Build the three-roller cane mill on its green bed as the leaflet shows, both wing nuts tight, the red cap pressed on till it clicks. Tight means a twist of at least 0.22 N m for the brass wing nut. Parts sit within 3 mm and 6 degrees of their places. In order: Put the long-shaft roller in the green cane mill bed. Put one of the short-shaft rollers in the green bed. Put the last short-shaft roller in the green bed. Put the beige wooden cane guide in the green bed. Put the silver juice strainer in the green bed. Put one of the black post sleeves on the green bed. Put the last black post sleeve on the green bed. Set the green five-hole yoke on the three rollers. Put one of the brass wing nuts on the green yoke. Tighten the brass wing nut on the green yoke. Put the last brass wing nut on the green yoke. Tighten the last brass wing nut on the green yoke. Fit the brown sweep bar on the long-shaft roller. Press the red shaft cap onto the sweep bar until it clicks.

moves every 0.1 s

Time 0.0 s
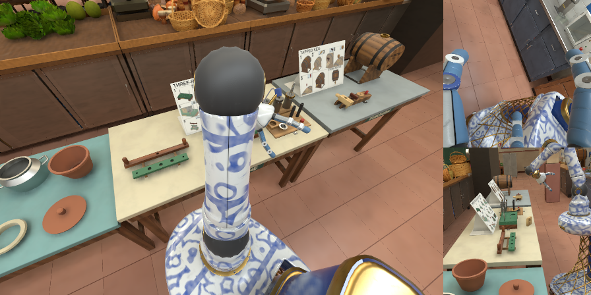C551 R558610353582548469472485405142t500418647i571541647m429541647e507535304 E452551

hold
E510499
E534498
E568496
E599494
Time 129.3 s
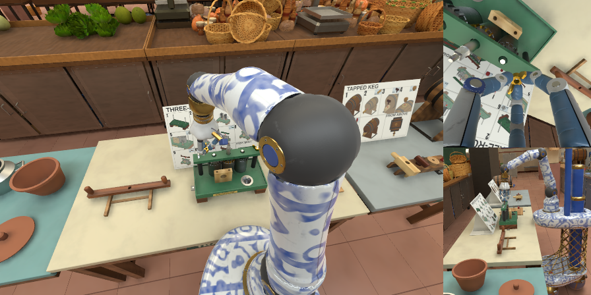C548 R488621358497600508403499477011t500485647i513507647m490505646e524536285 E495548

R475508508494492498500
R489510504497496499500
R497509502t501507497i493494496m506496496
R500505500501500501500t501507497
Rt501508497
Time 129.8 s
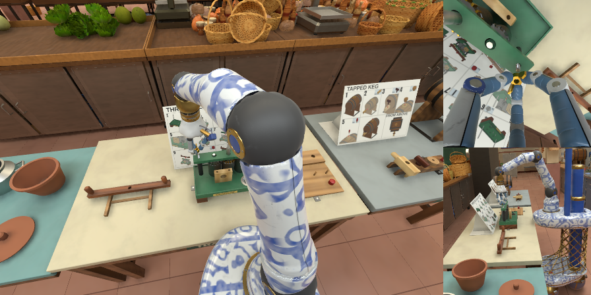C548 R479625360500600500406500467012t500484647i513507647m490505646e518540292 E495548

hold
hold
R501504497500500498500
R502507495501500497500
R502508496
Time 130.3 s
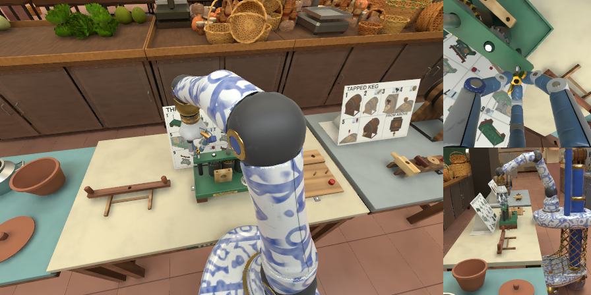C548 R479627359502600501406502467012t500484647i513507647m490505646e518540291 E495548

R501507498
R500507500500500499500
R500508500
R500508500
R500506500
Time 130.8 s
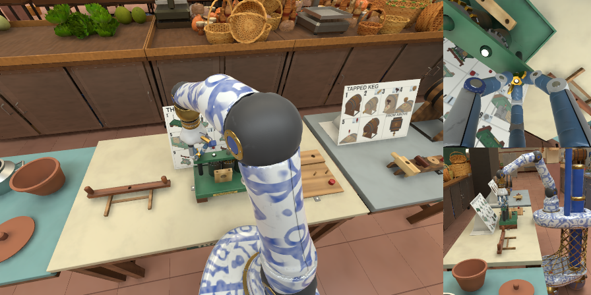C548 R480631359503600501406503467012t500484647i513507647m490505646e517540292 E495548

R500503500
R500501500500502500500t501509496i493493496m505496498
R500501500500513500500t501510495i492492495m507495497
R500501500500527500500t501510495i491492494m508494496
R500501500500538501500t501511495i490492494m509493495
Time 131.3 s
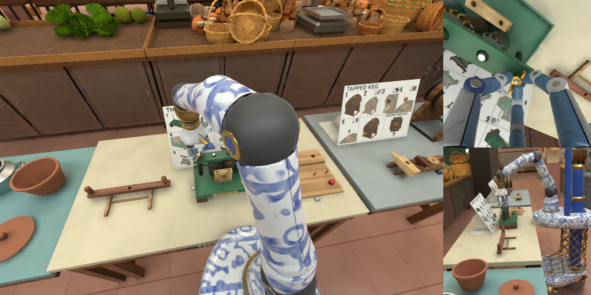C548 R480632359503600501401503485011t500484647i513506647m490506646e516541292 E495548

R501501500500543501500t501511495
R500501500500539500500t501511495
R500501499500530500500t501511495
R500501499500517500500
hold
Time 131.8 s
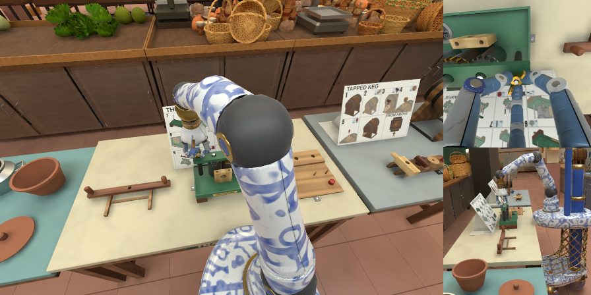C548 R480632359503600499409503542011t500484647i513506646m490506646e514541292 E495548

hold
Rt501508496i492495496m506494496
Rt500503499i497498499m502498499
Rt500499500i501500500m500501500
Rt500499500i502500500m499501500
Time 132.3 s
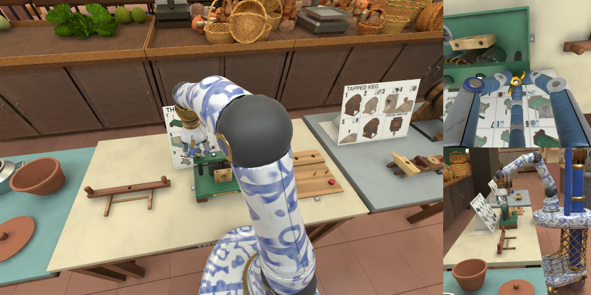C548 R480632359503600499410503543013t500483647i513507647m489506647e514541292 E495548

Rt500498500i502501500m499501500
Rt500498500i503501500m498501500
Rt500495499i506503500m494503499
Rt500490499i510506500m487507499
Rt500488499i511507500m486508500
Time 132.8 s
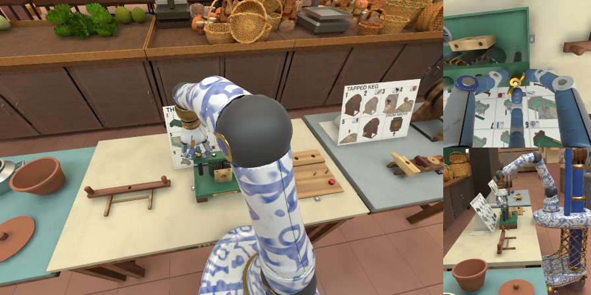C548 R480632359503600499410503543032t500474647i521511646m480511646e514541292 E495548

Rt500492500
hold
hold
hold
hold
R497498499501500502500
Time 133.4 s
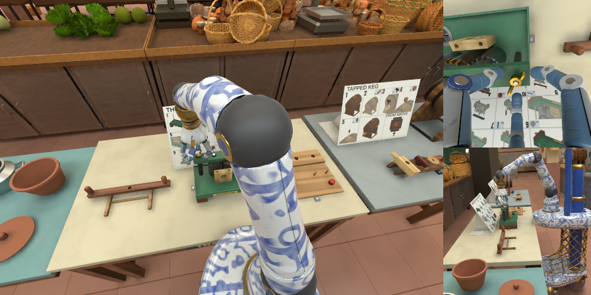C548 R480632359503600499410503543046t500469647i527515647m473515647e514541292 E495548

R494496497501500503500
R490496497
R486498497500501501500
R483499498500502500500
R482499499500503500500
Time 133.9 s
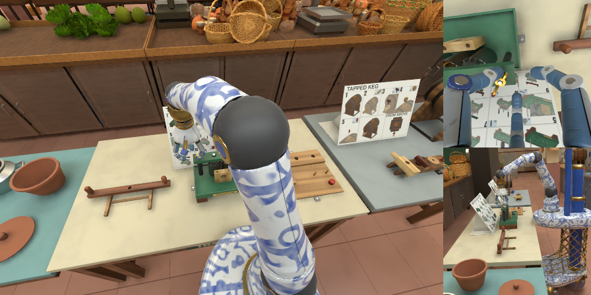C548 R473631358500600500411500545047t500468647i527515647m473515647e513541292 E495548

R483500505500504500500
R485500513500504501500t500503499
R491501518500504501500
R499501520501504500500t500505499e490509510
R508500519501504500500
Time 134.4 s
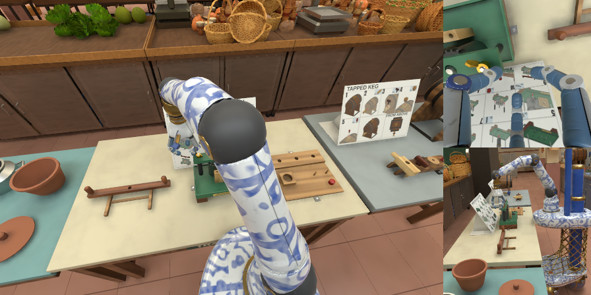C548 R468631365500600500414500552046t500469647i527515647m473515647e508546297 E495548

R513500516501504500500t500504499
R519500510500504500500
R521500502500504500500
R519500493500504500500t500498501
R515500487500504500500t500497501
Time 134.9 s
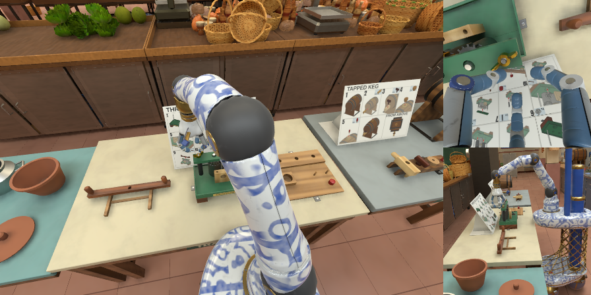C548 R477631367500600500419500558043t500474645i527515647m473515647e511545297 E495548

R508500483500504500500t500495501
R501500482500504500500
R493500483500504500500t500494501
R487500487500504500500t500495501
R482500494500504500500t500497501
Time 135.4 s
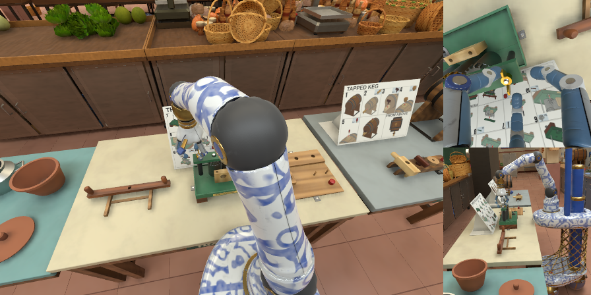C548 R475631359500600500423500564048t500466647i527515647m473515647e513541291 E495548

R481500502500504500500
R483500510500504500500
R488500515500504500500t500503500
R495500519500504501500t500505499
R502500520500504501500t500506499
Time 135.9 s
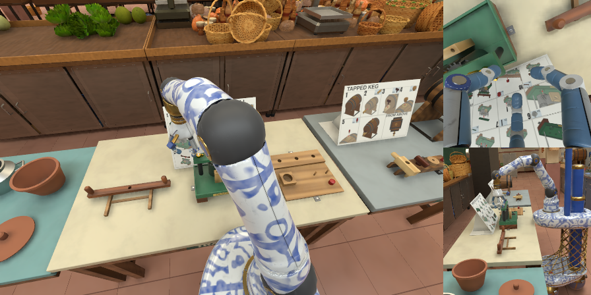C548 R469631366500600500428500570049t500465648i527515647m473515647e508546296 E495548

R510500518500504500500t500506499
R516500513500504500500t500505499
R521500505501504500500
R521500498501504500500
R518500491500504500500
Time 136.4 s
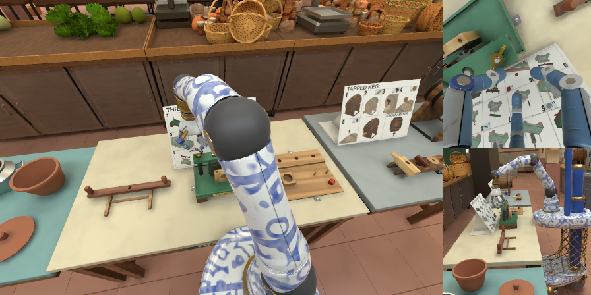C548 R477631369500600500433500574044t500473646i527515647m473515647e510545298 E495548

R513501486500504500500t500498501
R505501482500504500500t500496501
R497500481500504500500t500495501
R489499484500504500500t500494501
R485500490500504500500
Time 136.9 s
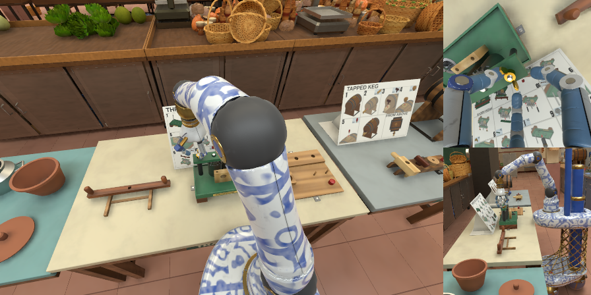C548 R477631361500600501440500580046t500469647i527515647m473515647e513542292 E495548

R481500497499504500500t500496501
R481500505499504500500t500499500
R485500512500504500500
R491500517501504501500t500503499
R499500520500504501500t500505499
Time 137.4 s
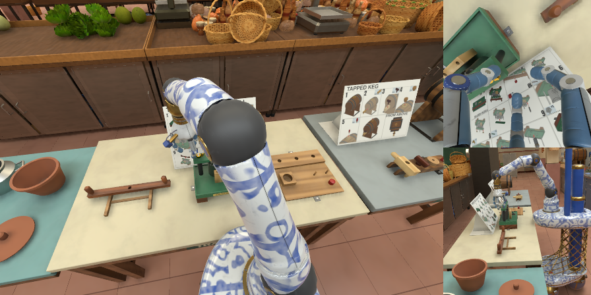C548 R470631366500600500446500584049t500464647i527515647m473515647e508545296 E495548

R506500520500504500500t500506499
R513500516501504500500t500506499
R519500509501504500500t500505499
R521500501500504500500e505496496
R520500495500504500500
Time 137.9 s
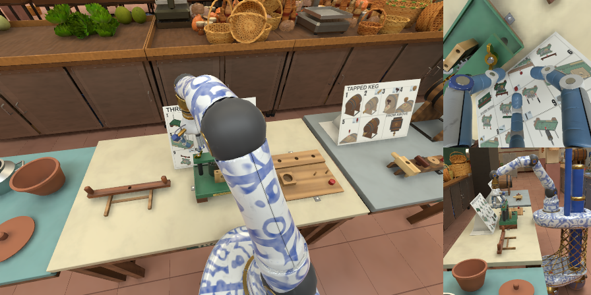C548 R478631370500600500452500588044t500473646i527515647m473515647e508546299 E495548

R515500488500504500500
R510500483500504500500t500498501
R502500481500504500500t500496501
R494500482500504500500t500495501
R487500487500504500500t500494501
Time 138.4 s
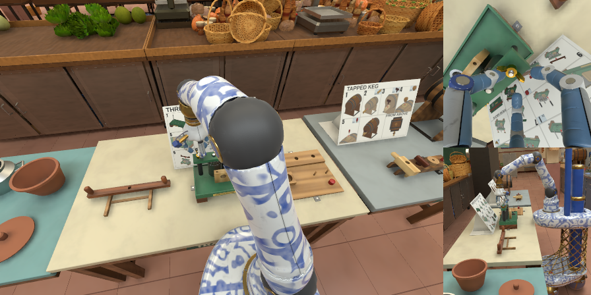C548 R480631362500600500459500591045t500471646i527515647m473515647e512542292 E495548

R483500493500504500500t500495501
R481500500500504500500t500496501
R483500508500504500500
R488500515500504500500t500501500
R494500519500504500500
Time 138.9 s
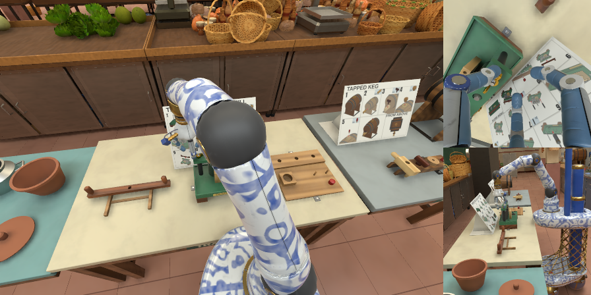C548 R472632365500600500466500594049t500464648i527515647m473515647e507545295 E495548

R502500519500504500500t500504499
R509500518500505501500t500505499
R516501512500504501500t500506499
R521501506501504500500t500506499
R521500498501504500500t500505499
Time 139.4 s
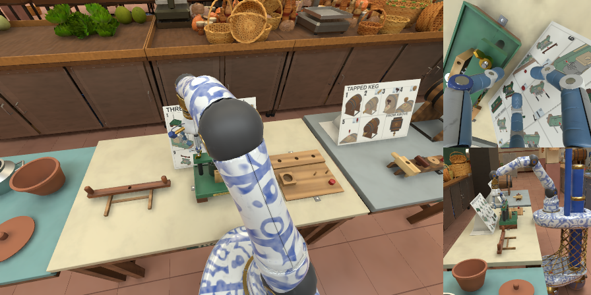C548 R478632372500600500473500596046t500470647i527515647m473515647e508547299 E495548

R519500492500504500500
R514500485500504500500t500499500
R507500481500504500500
R498500482500504500500t500496501
R491500485500503500500t500494501
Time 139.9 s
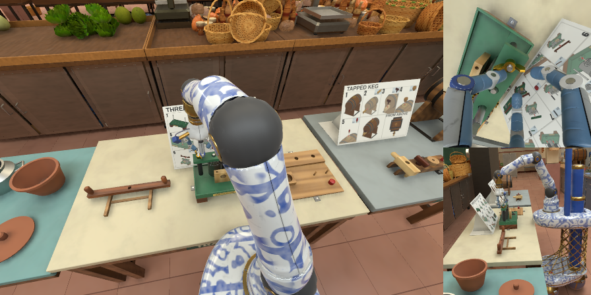C548 R482632364500600500481500598043t500473645i527515647m473515647e512542293 E495548

R492500491500502500500t500494502
Rt500494501
R501500496t500495501
R503500494
R503499495
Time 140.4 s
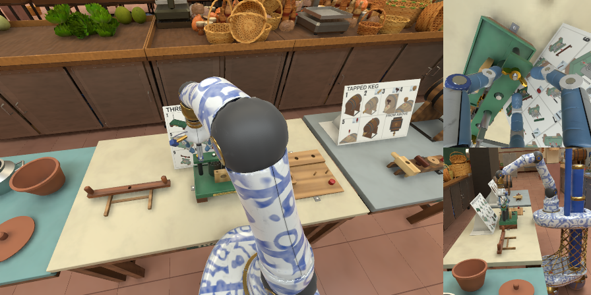C548 R482632361500600500482500598048t500466647i527515647m473515647e513541291 E495548

Rt500502500
R500500500
hold
Rt500503500i497499500m503499500
Rt500508500i493496500m507496500
Rt500506500i496498500m506497500
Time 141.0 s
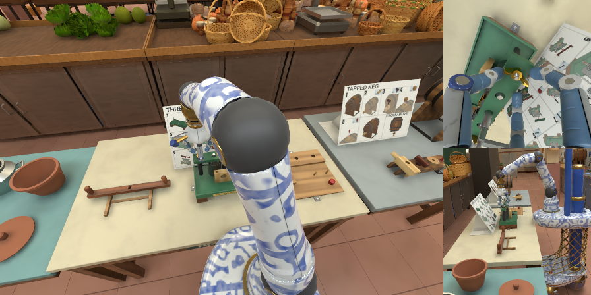C548 R482632361500600500482500598041t500471647i525514647m475514647e513541290 E495548

Rt500506500i496498500
Rt500501500i499500500
Rt500508497i490494496m509495496
Rt500503500i498499500m502499500
Rt500504498i495497498m505497498
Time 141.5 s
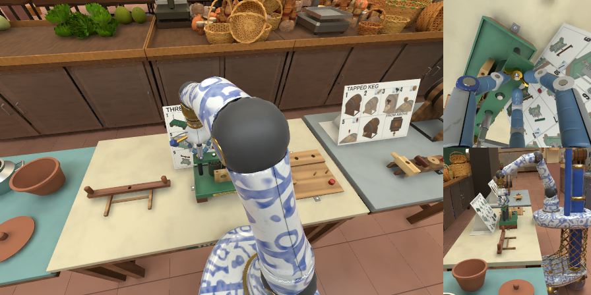C548 R482632361500600500482500598023t500481645i517510645m483510645e513541290 E495548

Rt500510496i488493494m512493494
Rt500501500i499499500m501500500
R500500500500503500500t500503499i495497498m503498499
R502499499500516500500t500501500i497498499m498501501
R503499498500530499500t500500501i499500500m498501502
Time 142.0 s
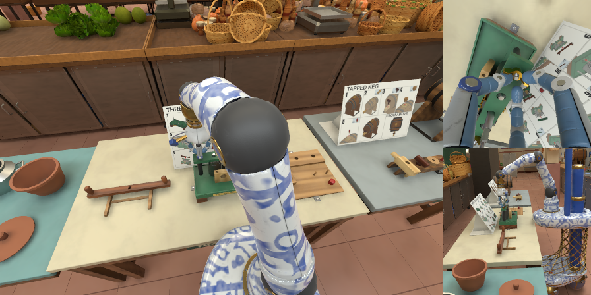C548 R482632360500600500492500600016t500484644i516508645m488507643e513541290 E495548

R504499498500538500500
R503500497500539500500m498501501e493500494
R501500496500539500500t500499500i497501499m498501500
R500500496500539500500t500498500m498501500
R500500497501539500500i497502500m498501501
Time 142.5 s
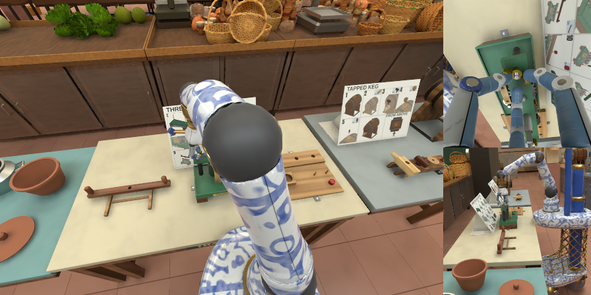C548 R483632359500600499559500581020t500483645i518509646m485509645e510541287 E495548

R499500497501539500500t500498501i499501500m498501501
R499500497500539500500
R498500497500540500500
R497500498500540500500
R497500499501538500500i497502500
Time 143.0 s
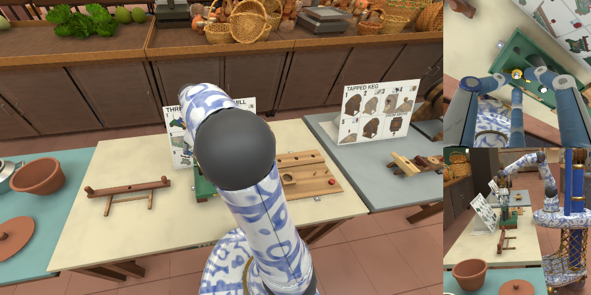C548 R482632357500600499596500529023t500483646i521508646m483510646e507541285 E495548

R498500500501529500500t500498501
R498500501500520500500
R499500503500511500500m499501501
hold
hold
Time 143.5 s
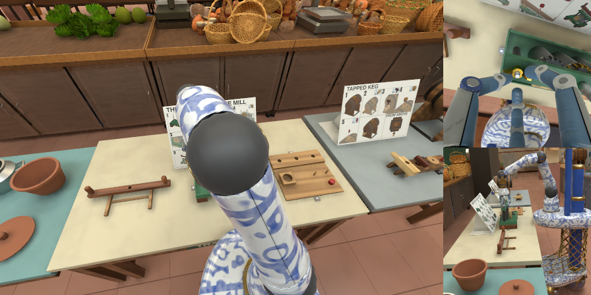C548 R481632356501600499600499491025t500483646i523508647m483510646e506542284 E495548

R502500504501485501500t500497501i495501499
R503499505501471501500t500492501i499503500m496502500
R503496504501474501500t500484501i507508500m489506500
R500491501500484501500t500480500i513511500m484509500
R495484499501491501500t500483500i512509500
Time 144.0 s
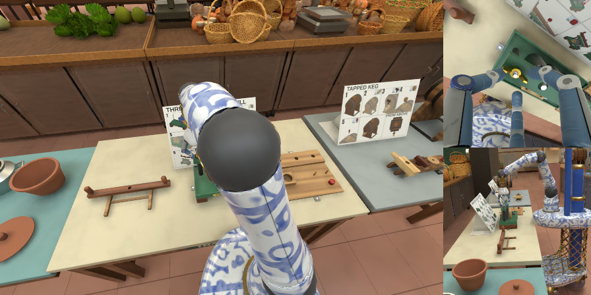C548 R482630357499600501597501524046t500469647i527515647m473515647e509540284 E495548

R488481499503492501500t500489500
R472490496507487504500t500497500
R457504494512481507500
R449514493515477508500t500501500e497499488
R447518493515474508500t500501500
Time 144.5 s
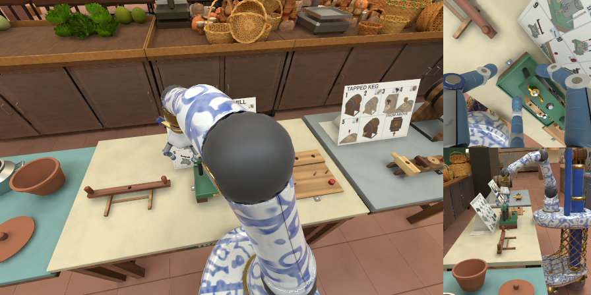C548 R465628355489598515586502550064t500459647i534520647m466520647e510539279 E495548

R447519494513473506500
R448519495510472503500
R448519494508471500500
R447519494507471498500
R447519495506471496500
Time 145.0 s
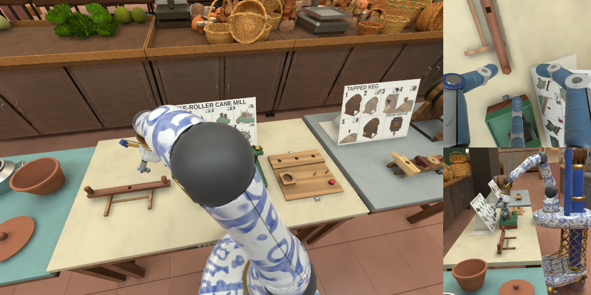C548 R437638352476595522551493586064t500460647i534520647m466520647e500544282 E495548

R446520495504471494500
R446521496499472490500
R447523497495474486500
R453528498494477485500
R460532498493479485500
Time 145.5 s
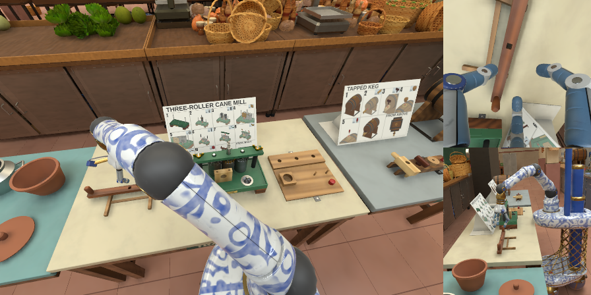C548 R410650349488599509502492600064t500460647i534520647m466520647e479566294 E495548

R473531498494484489500
R486530499496489493500
R495519499498494497500
hold
R500501500
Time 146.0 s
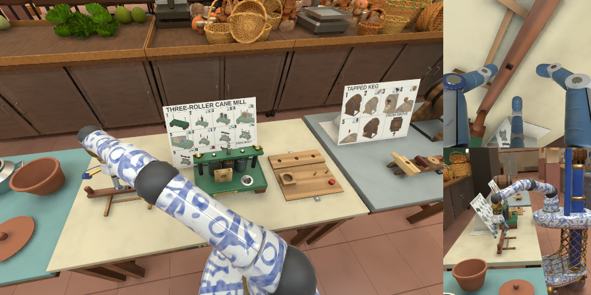C548 R403662348500600501484499599064t500460647i534520647m466520647e469588301 E495548

hold
Rt500501500i499499500m501499500
R501505498t500507500i494496500m506497500
R502512496499500500500t500512500i489494500m511494500
R502517496t500512500i489494500m511494500
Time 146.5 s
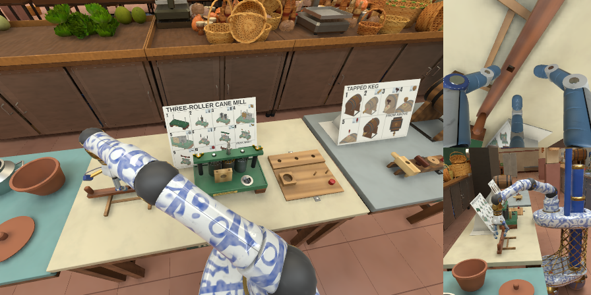C548 R403664348499600500484499599052t500466647i529517647m471517647e469587301 E495548

R502519497t500512500i489494500m510494500
R501519498t500504499i495497498m505497498
R500518499t500501500i499499500m501499500
R500512500t500501500i498499500m501499500
Rt500504500i495496499m505497499
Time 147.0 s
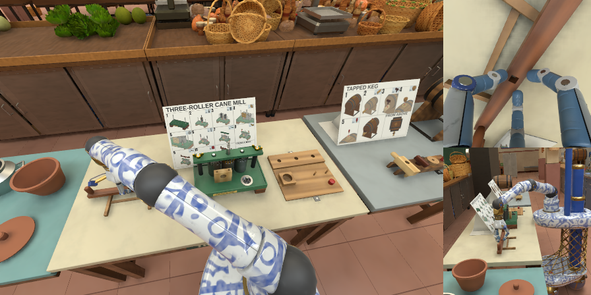C548 R403672347499600500484500599034t500474646i520514646m479514646e468589301 E495548

Rt500508498i492493497m507494497
Rt500510497m507494497
Rt500511496i493493496m507493496
Rt500512496i493492496
hold
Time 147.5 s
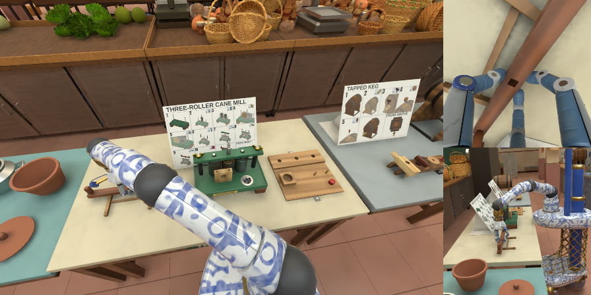C548 R404673347499600500484500599030t500474647i517513646m483513645e468590301 E495548

hold
Rm505492498
hold
hold
R502490502i495491497m504491497
R505479504
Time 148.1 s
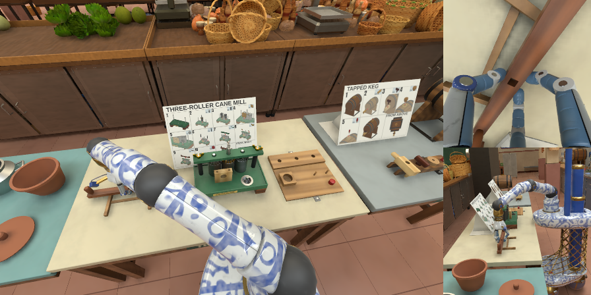C548 R404673347500600500484500599029t500474647i516513646m483513646e469589301 E495548

R516471513500500500500
R528470521
R536471528499500500500t500513495i497491497
R539473530e518478510
R539475531499500499500
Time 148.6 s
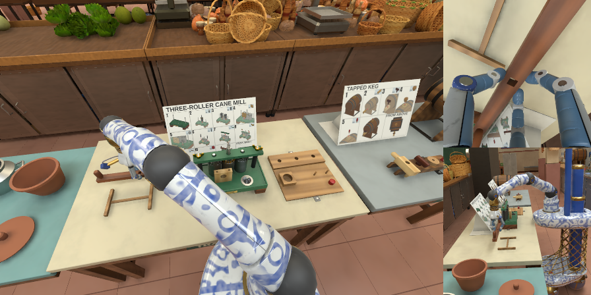C548 R418658358499600499484500599029t500473647i516512646m483512646e477577304 E495548

R539476530i493493496m507494496
R541476530499500499500
R542476528
R543475524499501500500
R544475520
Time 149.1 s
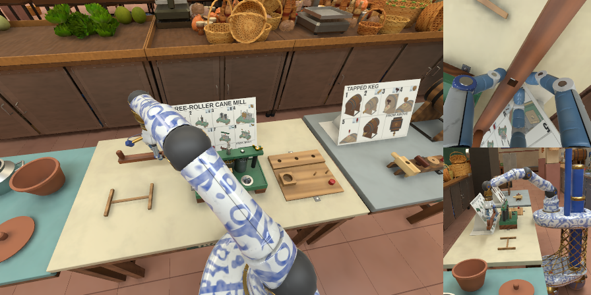C548 R440645374499600498484502599028t500474647i515512645m485513645e488568310 E495548

R546474517499500499500
R547475513
R548475508
R549474504499500500500
R550474499
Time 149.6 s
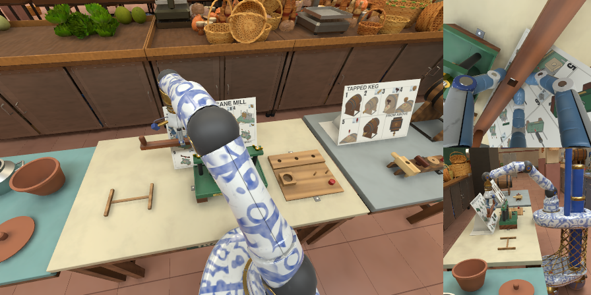C548 R462633380499600498484502599028t500473647i515512645m485513645e502557309 E495548

R550475495
R549476491499500499500
R548476489
R548476488498500499500
R548476487
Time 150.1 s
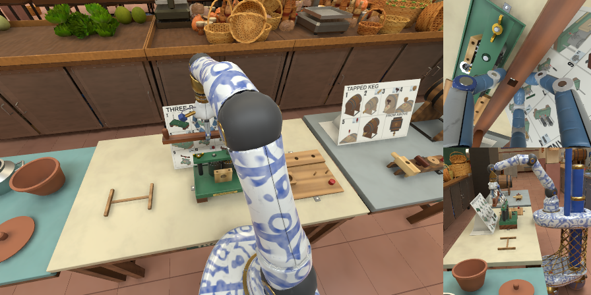C548 R491619376499600496483503599028t500473647i515512645m485513645e516545301 E495548

R548478487
R546482488
R535493491
R521504495
R509506498
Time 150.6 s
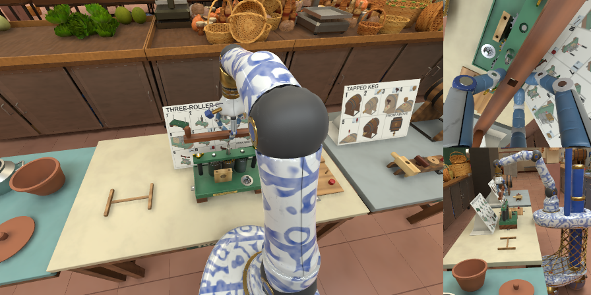C548 R511613371500600496483504599028t500473647i515512645m485513645e525539294 E495548

R503502499
hold
R500500500499500500500
hold
hold
